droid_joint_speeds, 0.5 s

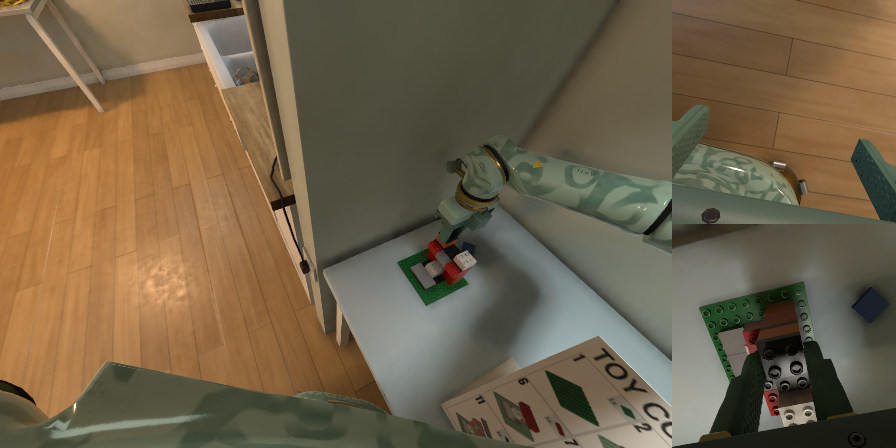R joints 82 35 -94 87 -130 92 -8, 514 -192 861, 0 -1 -100, 56 -83 0, 31. L joints -37 2 -1 74 -10 -52 -21, -59 315 512, -20 30 -93, 84 55 0, 110. Torso joints 335. Base. Camera 139 12 1362, 58 10 -81, 16 -99 0

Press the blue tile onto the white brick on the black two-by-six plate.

[0.03, 0.01, 0.00, 0.03, 0.01, 0.03, 0.00, 0.58, 0.00, 0.00, 0.00, 0.00, 0.00, 0.00, 0.00, 0.00, 0.001, 0.000, 0.000, 0.000]
